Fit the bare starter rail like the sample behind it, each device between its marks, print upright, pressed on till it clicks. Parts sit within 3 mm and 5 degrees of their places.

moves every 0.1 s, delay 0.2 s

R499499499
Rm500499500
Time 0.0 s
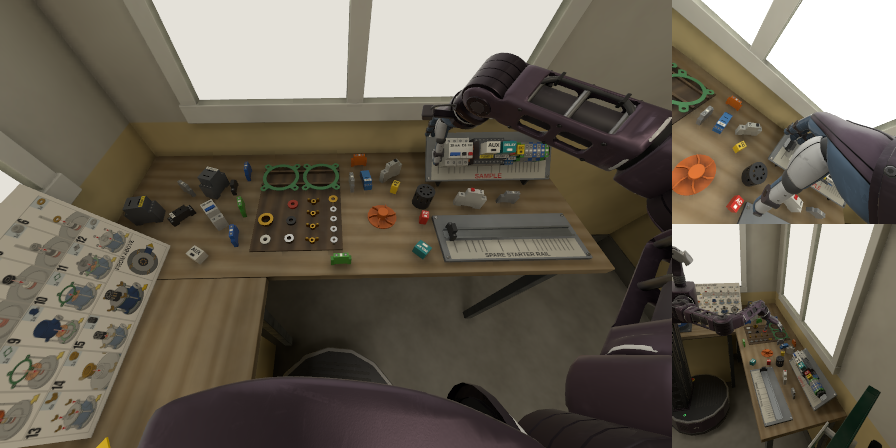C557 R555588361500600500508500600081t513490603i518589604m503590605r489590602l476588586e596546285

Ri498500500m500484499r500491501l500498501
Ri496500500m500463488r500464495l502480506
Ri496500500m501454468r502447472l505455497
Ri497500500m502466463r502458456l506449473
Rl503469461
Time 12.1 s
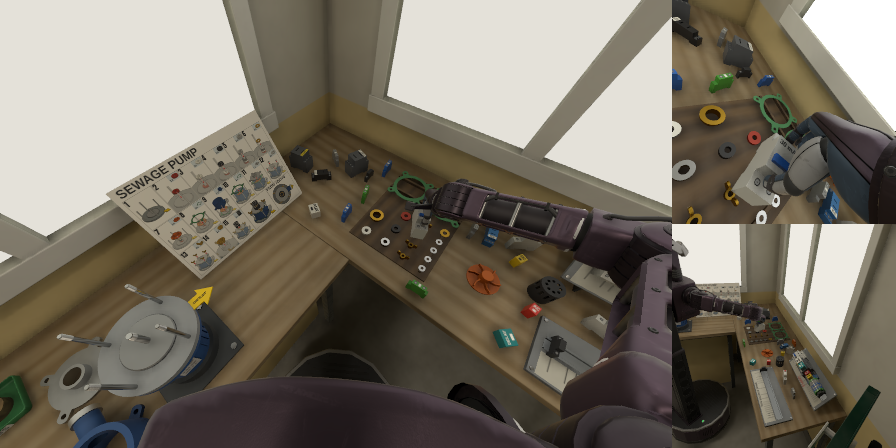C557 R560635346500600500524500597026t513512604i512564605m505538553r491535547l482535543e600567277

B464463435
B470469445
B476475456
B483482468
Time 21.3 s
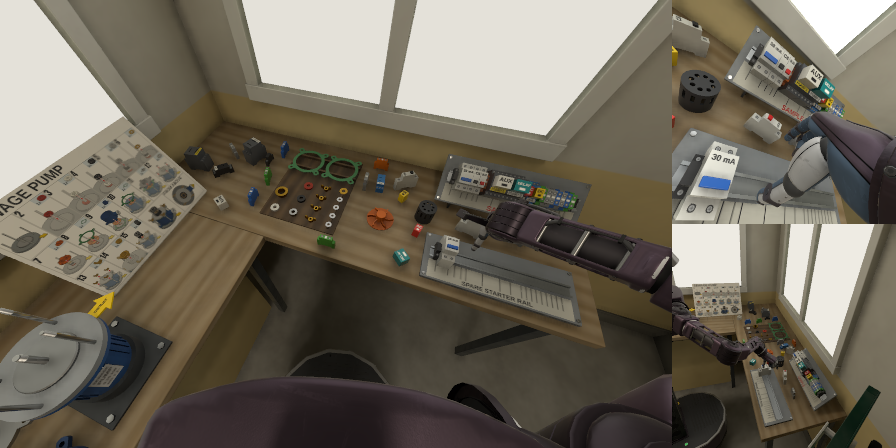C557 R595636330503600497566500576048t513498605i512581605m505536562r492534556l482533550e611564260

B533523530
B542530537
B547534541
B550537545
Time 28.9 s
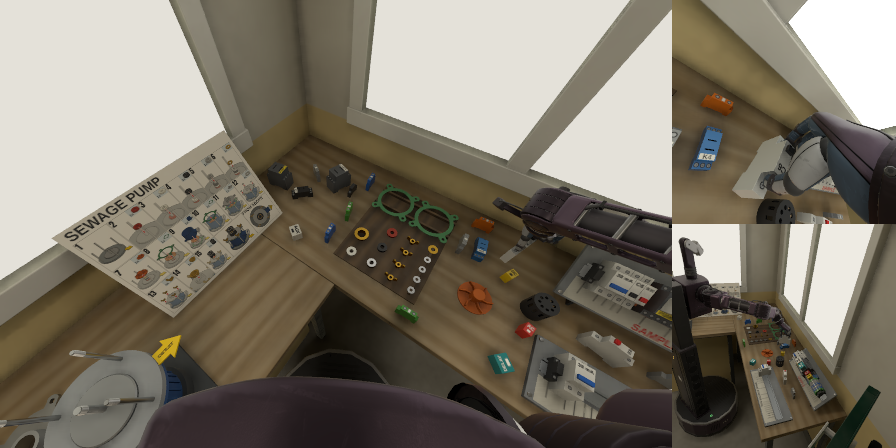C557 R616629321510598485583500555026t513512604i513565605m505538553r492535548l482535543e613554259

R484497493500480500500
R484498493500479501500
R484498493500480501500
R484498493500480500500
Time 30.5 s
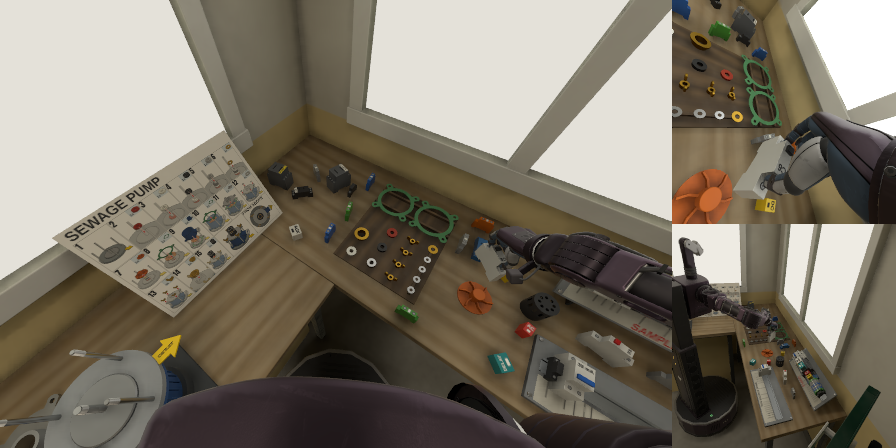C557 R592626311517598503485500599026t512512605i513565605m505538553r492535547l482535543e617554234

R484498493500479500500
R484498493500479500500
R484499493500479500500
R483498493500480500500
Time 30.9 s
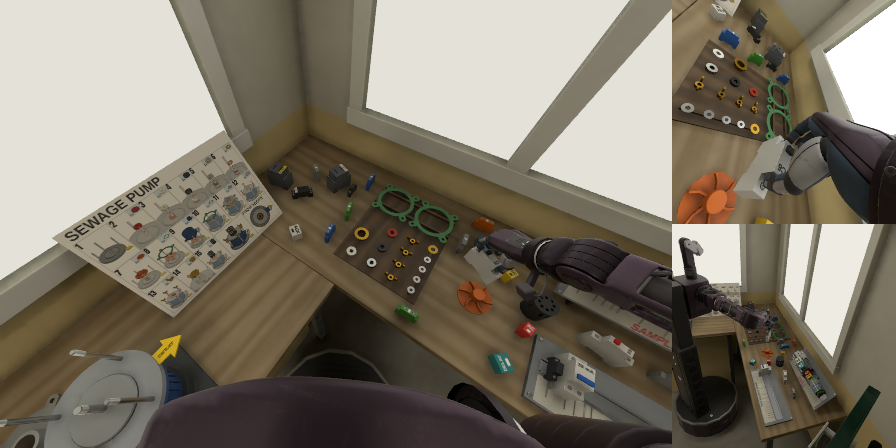C557 R586626309516598507458500591026t512512605i513565605m505538553r492535547l482535543e617554231

R483498493500480500500
R482498493500479500500
R481499492500479500500
R480499492500479500500
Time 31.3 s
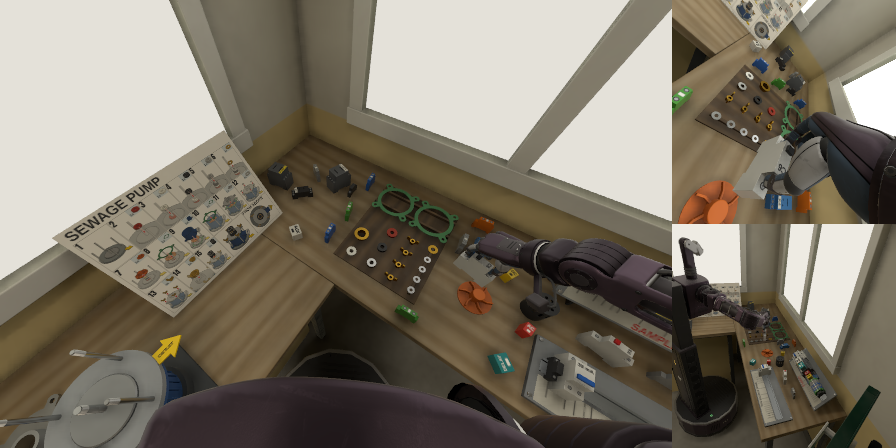C557 R580625306513598512434500575026t512512605i513565605m505538553r492535547l482535543e617554230

R480498491500480500500t502516497r499501500
R480498492500481500500
R480498492500482500500
R483498493500485500500
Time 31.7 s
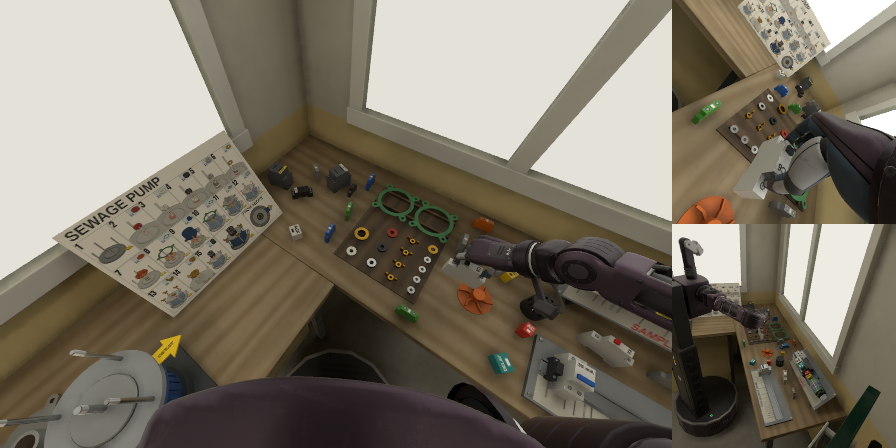C557 R573625303509598515416500554026t513512605i513565605m505538553r491536547l482535543e617554232

R486498494500489500500
R491499496500494500500
hold
hold
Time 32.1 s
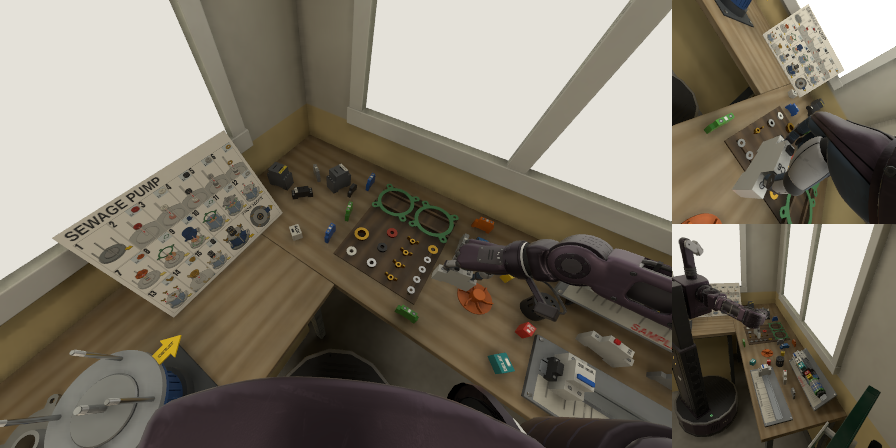C557 R567624300506598517407500537026t513512605i513565605m505538553r491536547l482535543e617554234

hold
hold
hold
R499500501
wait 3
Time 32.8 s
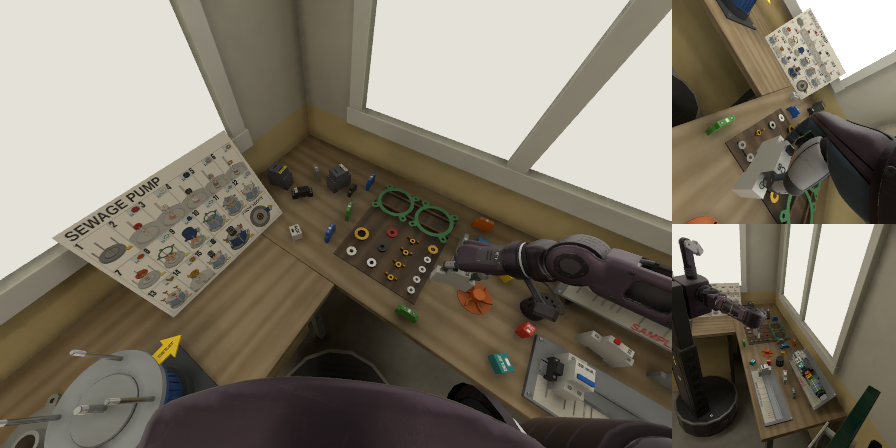C557 R566624300506598516407500536026t513512605i513565605m505538553r491536547l482535543e617554235

B500498498
B501492493
B503483485
B505474476
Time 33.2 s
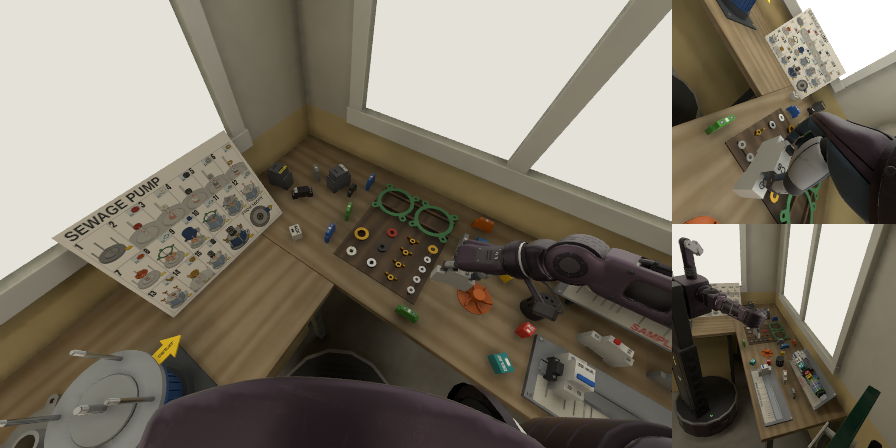C557 R566624300506598516407500536026t513512605i513565605m505538553r491536547l482535543e618554235

B506465468
B507458462
B507452456
B508447452
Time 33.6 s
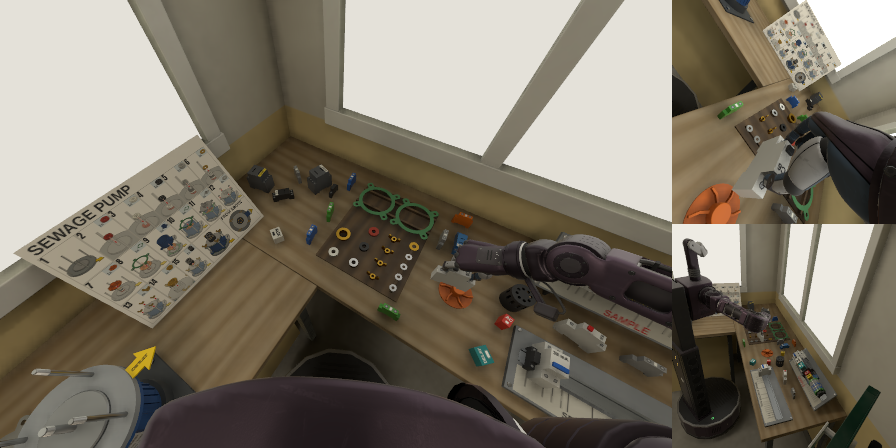C557 R567624300506598516407500537026t513512605i513565605m505538553r491536547l482535543e618554235

Rt500516497 B508443449
B509441446
B508440444
B508440445
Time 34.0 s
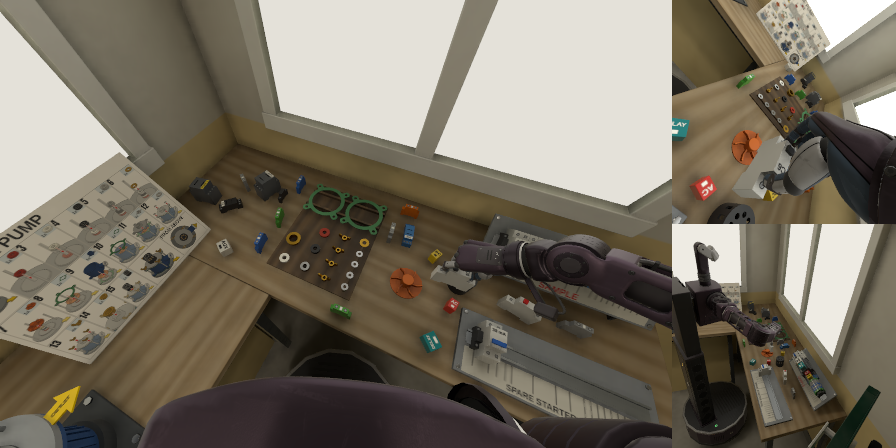C557 R567624300506598516407500537026t513512605i513565605m505538553r491536547l482535543e618554235

B508442447
R498499499 B509445450
B508449454
B507455459
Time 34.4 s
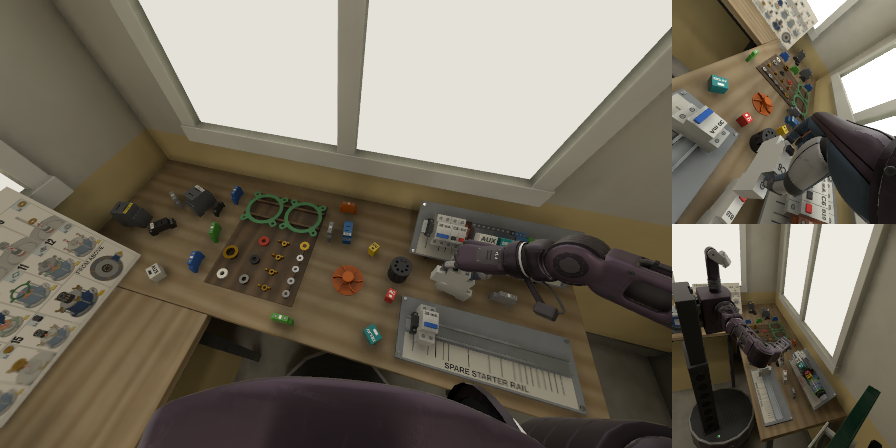C557 R566624300506598516407499536026t513512604i513565605m505538553r491536547l482535543e617554235

B506462465
B505470471
B504479480
B502487488
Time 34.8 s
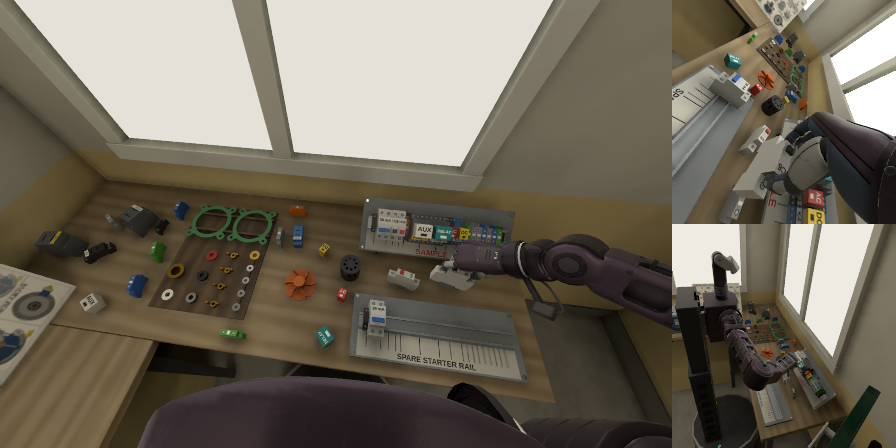C557 R566624300506598516407499536026t513512604i513565605m505538553r491536547l482535543e617554235

hold
hold
hold
hold
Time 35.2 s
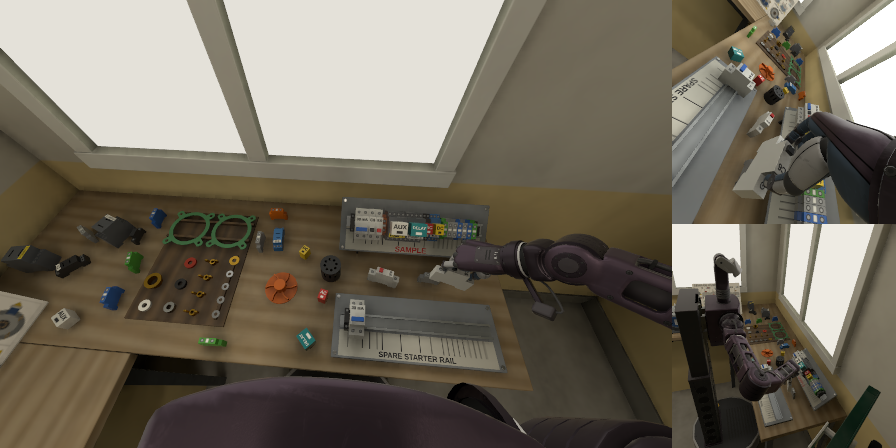C557 R566624300506598516407499536026t513512604i513565605m505538553r491536547l482535543e617554235

hold
hold
hold
hold
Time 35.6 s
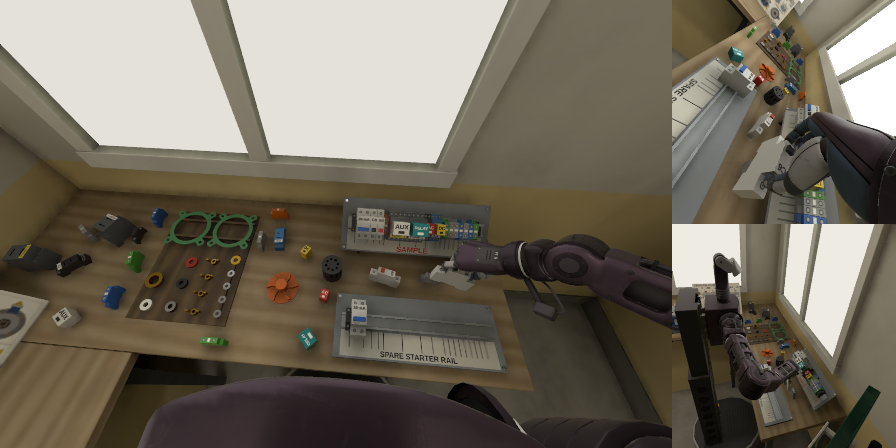C557 R566624300506598516407500536026t513512604i513565605m505538553r491536547l482535543e617554235

R494501498500496500500
R489503496500492500500
R484505494500487500500
R482506493500484500500
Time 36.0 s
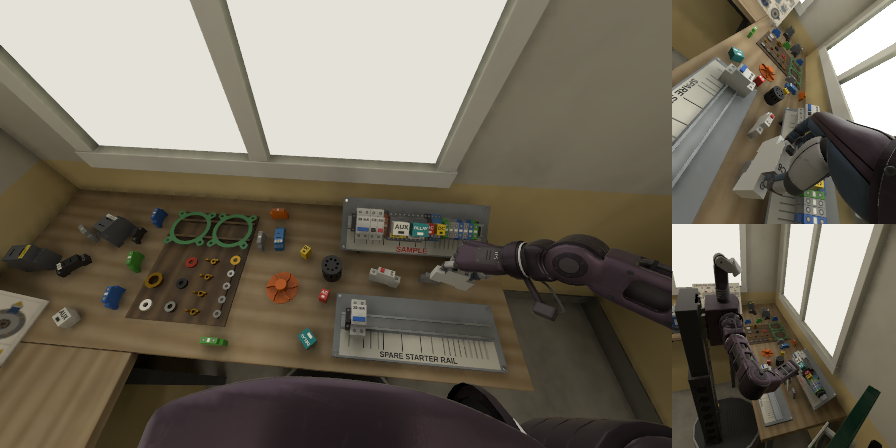C557 R566625300506598517406499535026t513512604i513565605m505538553r491536547l482535543e617555236

R481506492500482500500
R482506492500481500500
R482506493500480500500
R483505494500480500500
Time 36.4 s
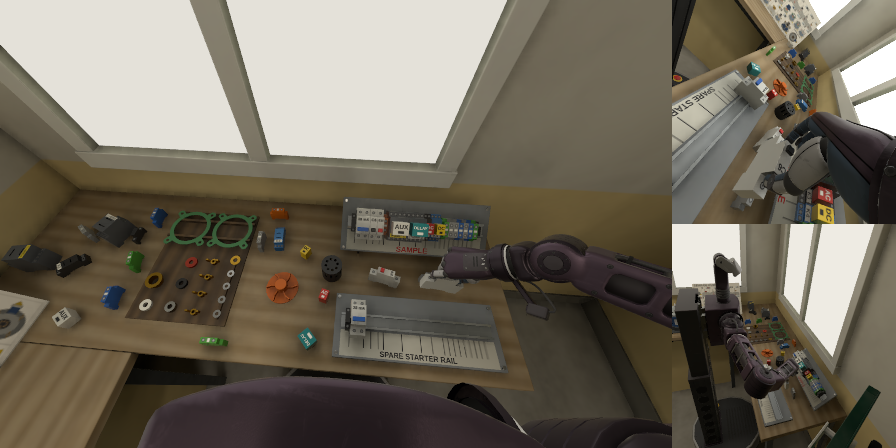C557 R559627297502598517401499515026t513512604i513565605m505538553r491536547l482535543e617555241

R484505494500480500500
R485505494500480500500
R485505494500480499500
R485505494500480499500
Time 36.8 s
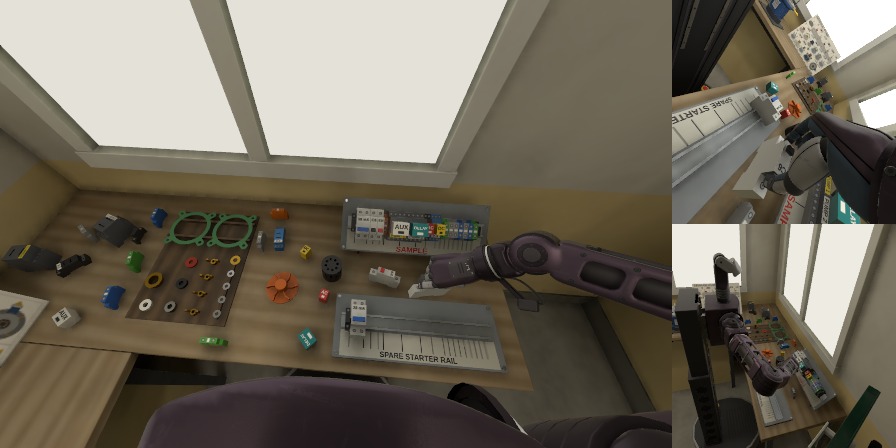C557 R553629295497598517401499487026t513512604i513565605m505538553r491536547l482535543e616557248

R485505494500480500500e493502522
R485505494500480500500e492502523
R485504494500480500500e491502523
R485504494499480500500
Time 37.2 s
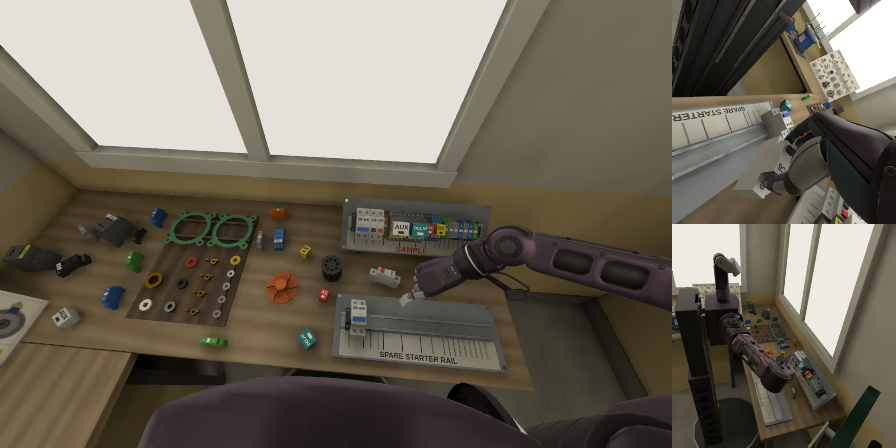C557 R547632292493598516408500460026t513512604i513565605m505538553r491536547l482535543e613559257

R486504494500480500500
R486505494500480499500
R485505494500480499500
R485505494500480500500
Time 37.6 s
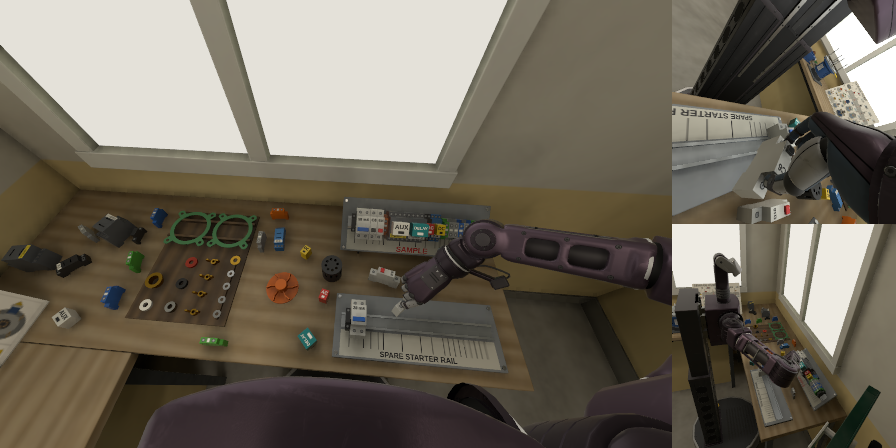C557 R541634290489598513423499436026t513512604i513565605m505538553r491536547l482535543e609560266

R484505494500480500500
R484505494500480500500
R483505493500480500500e480504525
R483505493500480500500
